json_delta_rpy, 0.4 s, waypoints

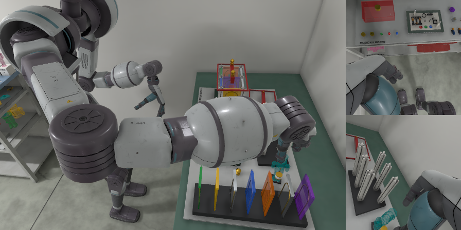R 842 -293 1029, 0 0 -100, 74 67 0, 33, tips 22 21 153, 22 94 155, 9 54 92. L 233 136 786, -56 -50 -66, -69 -16 70, 119, tips 21 14 152, 30 -130 154, 6 -130 154. Base. Camera 600 -828 1635, -17 74 -65, 98 16 -7

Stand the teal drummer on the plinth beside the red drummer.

{"right": {"position": {"x": 9.6, "y": 3.4, "z": -12.9}, "rotation": {"roll": -0.1, "pitch": -0.1, "yaw": 5.4}, "thumb": {"thumb_x": -0.6, "thumb_y": -0.4, "thumb_z": 0.0}, "index": {"index_x": 0.0, "index_y": -0.1, "index_z": 0.0}, "middle": {"middle_x": 0.0, "middle_y": 0.1, "middle_z": 0.2}}, "left": {"position": {"x": 0.2, "y": -0.4, "z": -0.2}, "rotation": {"roll": -0.3, "pitch": 0.0, "yaw": 0.3}}, "base": {"forward": 0.0, "left": 0.4, "turn_left": 0.0}}
